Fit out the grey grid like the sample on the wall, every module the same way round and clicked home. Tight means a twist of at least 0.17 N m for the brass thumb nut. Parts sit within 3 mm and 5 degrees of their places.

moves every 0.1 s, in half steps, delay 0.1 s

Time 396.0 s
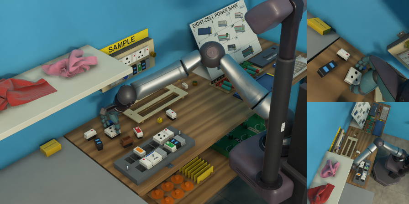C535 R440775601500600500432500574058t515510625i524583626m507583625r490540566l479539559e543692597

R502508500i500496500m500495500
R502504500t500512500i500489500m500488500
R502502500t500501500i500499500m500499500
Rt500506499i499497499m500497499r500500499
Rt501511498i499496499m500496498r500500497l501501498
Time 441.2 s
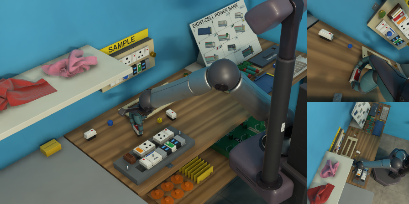C535 R467773597500600500458500591041t515520624i524575625m506575625r491540559l479540553e544674533

R496428426500494500500
R496458392500488500500
R495480370500480500500r500501499l500501499
R495490368500472500500
R496496380500468500500
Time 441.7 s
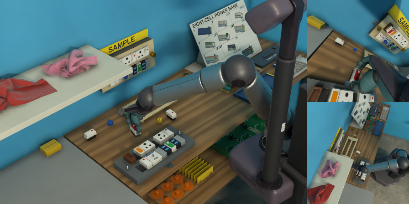C535 R466761578500600501451500587041t515520624i524575625m506575625r490541557l478542551e555668527

R498502396500466500500r500502499
R500510422498470500500
R501512446498476500500
R500510470
hold
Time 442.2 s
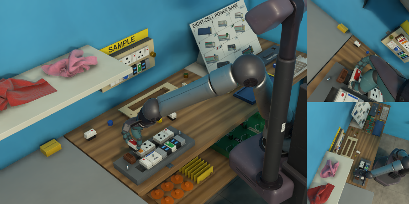C535 R466762558500600500433500574041t515520624i524575625m506575625r490543556l478542551e561665523

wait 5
R502498502
hold
hold
R500512500t502521495i499490498m499490497
R500522500500502498500t503525494i499488498m499488497
